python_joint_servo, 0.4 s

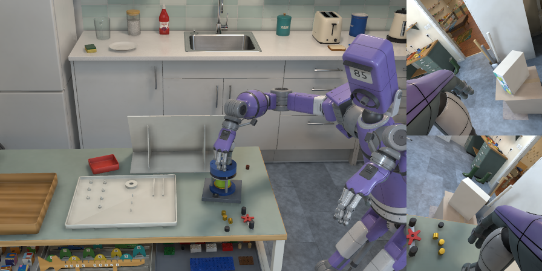R joints 91 63 -60 101 89 -64 -14, 529 -231 192, 0 0 -100, 67 74 0, 33, tips 15 23 124, 24 71 125, 7 71 125, -10 40 66. L joints 49 86 23 127 84 -108 49, 361 385 397, 0 0 -100, -94 -34 0, 96, tips 15 12 123, 21 -106 124, 4 -106 125, -13 -107 122. Torso joints 435. Base. Camera 1018 1305 1169, -22 -86 -47, -97 24 2
right.servo_j([1.590, 1.092, -1.049, 1.769, 1.553, -1.112, -0.247])
right.gripper.move(0.033)
right.move_thumb(0.015, 0.023, 0.124)
right.move_index(0.024, 0.071, 0.125)
right.move_middle(0.007, 0.071, 0.125)
right.move_ring(-0.010, 0.040, 0.066)
left.servo_j([0.854, 1.507, 0.409, 2.208, 1.463, -1.885, 0.863])
left.gripper.move(0.096)
left.move_thumb(0.015, 0.012, 0.123)
left.move_index(0.021, -0.106, 0.124)
left.move_middle(0.004, -0.106, 0.125)
left.move_ring(-0.013, -0.107, 0.122)
torso.move(0.435)
base.move(0.000, 0.000, 0.000)

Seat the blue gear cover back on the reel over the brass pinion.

right.servo_j([1.624, 1.136, -1.016, 1.494, 1.906, -1.360, -0.938])
right.move_thumb(0.015, 0.023, 0.125)
right.move_index(0.024, 0.071, 0.126)
right.move_ring(-0.010, 0.041, 0.066)
left.servo_j([0.855, 1.508, 0.409, 2.207, 1.463, -1.885, 0.862])
